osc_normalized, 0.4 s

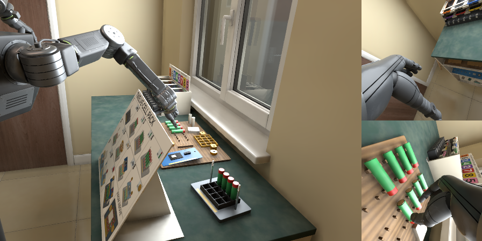R 528 -448 55, 26 -39 -88, 83 56 0, 15, tips 12 20 105, 13 58 105, 5 36 60, -8 34 52, -18 33 48. L 446 229 348, 0 0 -100, -100 0 0, 81, tips 13 10 103, 18 -89 104, 3 -90 105, -11 -90 102, -24 -88 86. Base. Camera -478 -746 500, 90 24 -38, 28 -96 6

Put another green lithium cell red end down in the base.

[-0.010, 0.016, -0.025, 0.000, 0.000, 0.000, 0.66, 0.002, 0.009, 0.000, 0.000, 0.000, 0.000, 0.000, -0.002, 0.009, 0.000, -0.001, 0.020, -0.001, -0.002, 0.007, 0.000, 0.000, 0.000, 0.000, 0.000, 0.000, -1.00, 0.000, 0.000, 0.000, 0.000, 0.000, 0.000, 0.000, 0.000, 0.000, 0.000, 0.000, 0.000, 0.000, 0.000, 0.000, 0.000, 0.000, 0.000]
